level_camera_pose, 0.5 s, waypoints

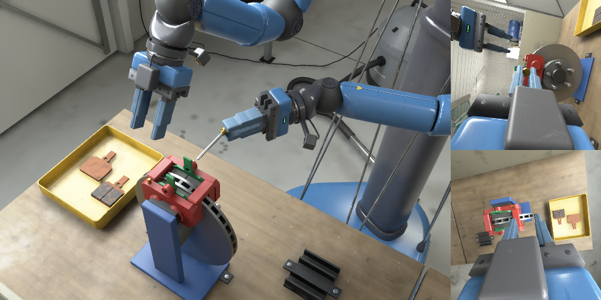R -137 612 608, -28 87 -40, -82 0 57, 37. L 9 681 669, -90 1 -44, 0 100 0, 14. Base. Camera 1727, 0 74 67, 100 0 0
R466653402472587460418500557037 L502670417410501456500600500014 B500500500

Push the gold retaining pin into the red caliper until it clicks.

L497670409410502456501600501000
